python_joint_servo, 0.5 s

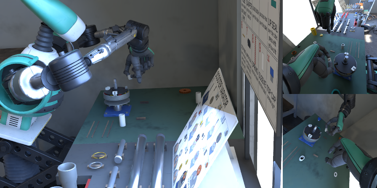R joints 134 43 -94 107 126 -64 -28, 471 -13 173, 1 -1 -100, 1 100 -1, 8, tips 15 30 124, 15 63 126, 7 44 74, -10 40 66, -22 39 60. L joints 117 79 -85 126 126 -62 2, 416 134 129, -37 -31 -87, -64 77 0, 6, tips 18 -32 106, 18 -61 108, 7 -45 62, -10 -43 56, -22 -42 51. Torso joints 93. Base. Camera 623 -1530 626, -9 94 -32, 99 7 -7
right.servo_j([2.339, 0.750, -1.633, 1.873, 2.205, -1.111, -0.480])
right.gripper.move(0.008)
right.move_thumb(0.015, 0.030, 0.124)
right.move_index(0.015, 0.063, 0.126)
right.move_middle(0.007, 0.044, 0.074)
right.move_ring(-0.010, 0.040, 0.066)
right.move_little(-0.022, 0.039, 0.060)
left.servo_j([2.048, 1.379, -1.489, 2.197, 2.203, -1.078, 0.033])
left.gripper.move(0.006)
left.move_thumb(0.018, -0.032, 0.106)
left.move_index(0.018, -0.061, 0.108)
left.move_middle(0.007, -0.045, 0.062)
left.move_ring(-0.010, -0.043, 0.056)
left.move_little(-0.022, -0.042, 0.051)
torso.move(0.093)
base.move(0.000, 0.000, 0.000)

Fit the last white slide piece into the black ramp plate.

right.servo_j([2.341, 0.751, -1.632, 1.873, 2.206, -1.112, -0.480])
right.move_thumb(0.016, 0.030, 0.124)
right.move_middle(0.006, 0.044, 0.074)
right.move_little(-0.021, 0.039, 0.060)
left.servo_j([2.030, 1.367, -1.514, 2.238, 2.240, -1.084, -0.069])
left.gripper.move(0.000)
left.move_thumb(0.018, -0.037, 0.104)
left.move_index(0.019, -0.055, 0.104)
left.move_little(-0.021, -0.041, 0.051)
